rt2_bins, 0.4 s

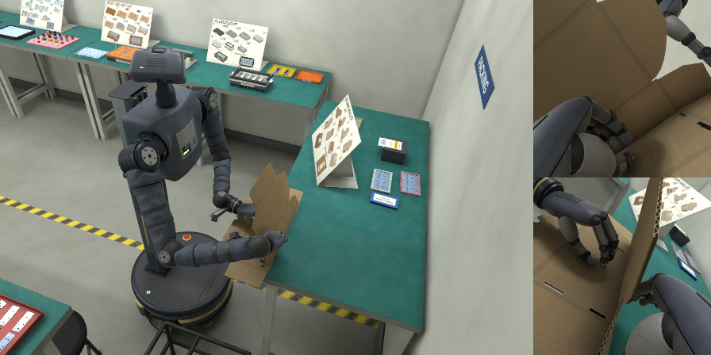R 528 -173 854, 2 15 -99, 8 98 16, 96, tips 15 -12 123, 19 106 124, 4 106 125, -13 106 122, -28 104 102. L 467 -49 822, 77 -10 -64, -63 7 -77, 8, tips 16 -39 123, 21 -61 126, 4 -61 125, -12 -62 122, -28 -64 109. Base. Camera 774 -1026 1956, -23 73 -65, 94 34 5

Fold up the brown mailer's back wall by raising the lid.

0 141 128 135 127 134 128 0 128 128 128 129 128 129 128 128 128 128 128 128 128 128 128 129 128 127 132 159 118 170 128 133 128 128 128 128 128 128 128 128 128 128 128 128 128 128 128 128
